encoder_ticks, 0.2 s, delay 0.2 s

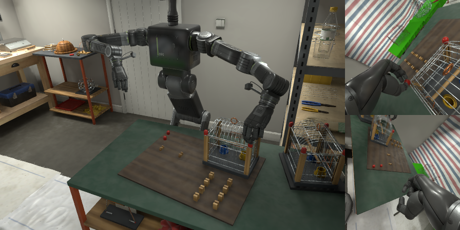R joints 88 47 -90 122 -108 56 -152, 399 -68 224, 0 0 -100, 61 79 0, 4, tips 17 33 106, 18 61 108, 6 43 74, -10 40 66, -22 39 59. L joints 71 65 -57 36 102 -68 -54, 501 652 198, 1 0 -100, -96 27 -1, 7, tips 15 -35 124, 24 -58 125, 7 -56 126, -10 -40 66, -21 -39 59. Torso joints 388. Base. Camera 1352 854 757, -74 -48 -47, -53 85 -4
3051,2585,1026,3439,815,2682,322,4,17,33,106,18,61,108,6,43,74,-10,40,66,-22,39,59,2851,2793,1396,2454,3212,1278,1437,7,15,-35,124,24,-58,125,7,-56,126,-10,-40,66,-21,-39,59,388,0,0,2048

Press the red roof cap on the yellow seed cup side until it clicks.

3051,2583,1026,3438,815,2682,322,4,18,33,106,18,61,108,6,43,74,-10,40,66,-22,39,60,2835,2788,1401,2446,3219,1288,1426,0,15,-38,124,23,-54,125,7,-52,125,-10,-40,66,-21,-39,58,388,0,0,2048
